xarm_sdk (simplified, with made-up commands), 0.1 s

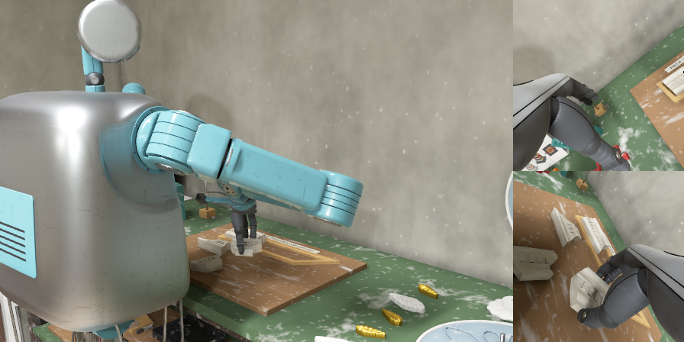R 379 -78 89, 1 1 -100, 88 48 1, 49, tips 15 15 124, 21 79 125, 4 79 125. L 463 283 239, 0 0 -100, -100 0 0, 96, tips 15 12 123, 21 -106 124, 4 -106 125. Base. Camera -590 -993 574, 73 65 -22, 66 -75 -4
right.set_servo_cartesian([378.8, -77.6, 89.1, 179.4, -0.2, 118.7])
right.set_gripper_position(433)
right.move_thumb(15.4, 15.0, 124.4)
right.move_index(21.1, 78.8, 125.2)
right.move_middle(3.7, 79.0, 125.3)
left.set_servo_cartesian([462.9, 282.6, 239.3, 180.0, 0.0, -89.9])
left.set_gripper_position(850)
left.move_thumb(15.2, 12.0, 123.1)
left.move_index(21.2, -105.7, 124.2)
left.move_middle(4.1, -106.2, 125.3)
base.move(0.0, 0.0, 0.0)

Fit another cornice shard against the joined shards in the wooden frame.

right.set_servo_cartesian([422.3, -58.8, 87.0, 179.4, -0.2, 109.7])
right.set_gripper_position(303)
right.move_thumb(16.4, 31.3, 122.3)
right.move_index(20.7, 68.1, 124.1)
right.move_middle(3.8, 72.5, 124.2)
left.set_servo_cartesian([463.0, 282.7, 239.2, 180.0, 0.0, -89.9])
base.move(-0.1, 0.2, 0.0)
